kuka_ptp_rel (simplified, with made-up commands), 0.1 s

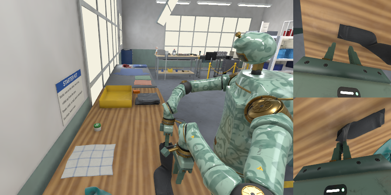R joints 81 8 -95 92 105 -89 -80, 403 57 957, -2 15 -99, -17 97 15, 7. L joints 54 71 -68 140 97 -108 123, 318 284 980, 12 5 -99, 37 -93 0, 40. Torso joints 397. Base. Camera 303 799 1518, 27 -89 -36, -95 -30 2

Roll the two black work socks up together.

R: PTP_REL {A1 0.03, A2 -0.08, A3 0.07, A4 -0.22, A5 0.20, A6 -0.11, A7 -0.19}
R: GRIP(8.0)
